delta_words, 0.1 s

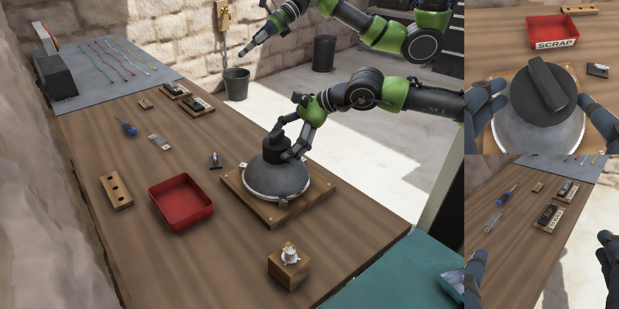R 40 306 1003, -70 65 30, 39 0 92, 126, tips 0 -75 146, 12 74 147, -12 74 147. L 93 449 638, -70 67 -23, -31 0 95, 83, tips 0 51 146, 12 -49 147, -12 -49 147. Camera 589, -4 59 80, 100 7 0

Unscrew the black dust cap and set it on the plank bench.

L right 1 cw 12 open 1t500500500i500499500m500500500
